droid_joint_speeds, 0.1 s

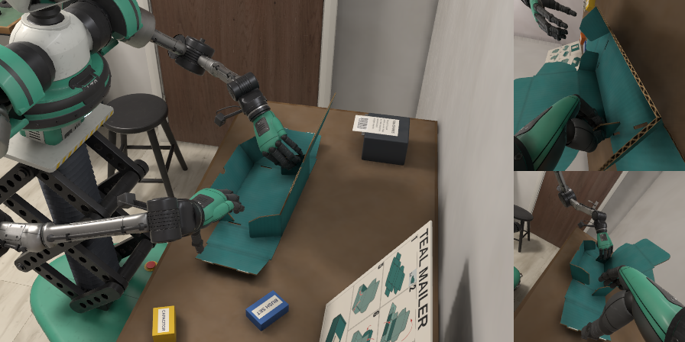R joints 58 57 -44 87 116 -74 -65, 517 -217 108, 3 28 -96, 14 95 28, 88, tips 15 -5 124, 21 98 126, 4 98 126, -13 99 122, -28 98 105. L joints 43 40 -45 108 38 -53 -35, 580 106 42, 61 19 -77, -31 95 -2, 0, tips 14 -39 123, 21 -50 125, 5 -51 124, -12 -52 121, -27 -49 109. Torso joints 227. Base. Camera 870 -900 861, -27 73 -63, 94 33 -2

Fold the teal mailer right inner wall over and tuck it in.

[-0.03, 0.00, 0.00, -0.01, 0.00, 0.00, -0.08, 0.08, 0.000, 0.000, 0.000, 0.000, 0.000, 0.000, 0.000, 0.000, 0.000, 0.000, 0.000, 0.000, 0.000, 0.000, 0.000, -0.01, 0.01, 0.00, 0.01, 0.00, 0.00, 0.00, 1.00, 0.000, 0.000, 0.000, 0.000, 0.000, 0.000, 0.000, 0.000, 0.000, 0.000, 0.000, 0.000, 0.000, 0.000, 0.000, 0.000, 0.000, 0.000, 0.00]
